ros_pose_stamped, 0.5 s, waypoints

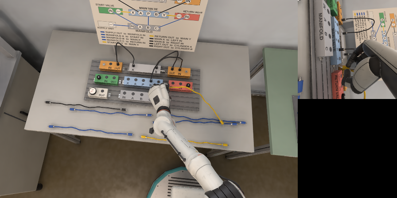R 673 265 97, 57 -39 -72, 70 69 19, 0, tips 24 54 154, 27 80 156, 9 64 89, -14 61 79, -31 59 72. Base. Camera 236 308 1230, 32 3 -95, 10 -100 0
pose: {position: {x: 0.6732, y: 0.2648, z: 0.0972}, orientation: {x: 0.392, y: 0.841, z: -0.060, w: 0.368}}
gripper: {position: 0.0000}
thumb: {thumb_x: 0.0240, thumb_y: 0.0537, thumb_z: 0.1541}
index: {index_x: 0.0271, index_y: 0.0801, index_z: 0.1558}
middle: {middle_x: 0.0091, middle_y: 0.0643, middle_z: 0.0887}
ring: {ring_x: -0.0141, ring_y: 0.0609, ring_z: 0.0792}
little: {little_x: -0.0311, little_y: 0.0595, little_z: 0.0721}
base: {forward: 0.0000, left: 0.0000, turn_left: 0.000}

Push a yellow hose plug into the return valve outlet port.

pose: {position: {x: 0.7534, y: 0.2180, z: 0.0923}, orientation: {x: 0.325, y: 0.779, z: -0.202, w: 0.497}}
thumb: {thumb_x: 0.0280, thumb_y: 0.0757, thumb_z: 0.1421}
index: {index_x: 0.0301, index_y: 0.0591, index_z: 0.1433}
middle: {middle_x: 0.0091, middle_y: 0.0639, middle_z: 0.0890}
ring: {ring_x: -0.0142, ring_y: 0.0606, ring_z: 0.0792}
little: {little_x: -0.0303, little_y: 0.0590, little_z: 0.0725}
